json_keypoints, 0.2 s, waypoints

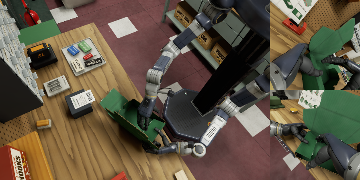R 582 50 966, -15 34 -93, 92 39 0, 96, tips 15 -12 123, 21 106 124, 4 107 125, -13 107 121, -27 102 104. L 631 116 952, 23 -97 -10, -96 -24 11, 78, tips 16 -1 124, 24 -93 125, 6 -94 125, -10 -40 67, -22 -39 60. Base. Camera 859 267 1899, -27 -39 -88, -86 50 5
{"right": {"points": [599.7, 9.1, 1077.1, 528.6, 27.9, 965.9, 635.5, 72.9, 965.7], "thumb": [15.1, -12.0, 123.1], "index": [20.9, 106.1, 123.8], "middle": [4.2, 106.6, 125.4], "ring": [-12.6, 106.6, 121.5], "little": [-27.2, 101.9, 103.5]}, "left": {"points": [603.7, 232.2, 964.6, 584.3, 104.3, 957.6, 678.5, 127.9, 947.3], "thumb": [15.6, -0.8, 124.1], "index": [23.6, -93.1, 125.3], "middle": [5.8, -93.8, 125.4], "ring": [-10.1, -39.8, 66.5], "little": [-21.5, -39.3, 59.6]}, "base": [0.0, 0.0, 0.000]}

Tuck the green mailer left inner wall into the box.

{"right": {"points": [601.6, 11.1, 1062.8, 530.4, 29.6, 951.7, 637.2, 74.8, 951.3], "thumb": [15.5, -12.7, 123.2], "index": [20.7, 106.7, 123.7], "ring": [-12.6, 106.6, 121.4], "little": [-27.8, 104.0, 102.2]}, "left": {"points": [602.9, 229.1, 955.7, 584.4, 101.6, 947.7, 676.5, 124.2, 939.9], "thumb": [-8.2, -2.7, 121.1], "index": [23.6, -92.1, 126.3], "middle": [5.8, -93.6, 125.5], "ring": [-9.8, -40.3, 66.3], "little": [-21.3, -39.3, 59.6]}, "base": [0.0, -0.1, 0.000]}
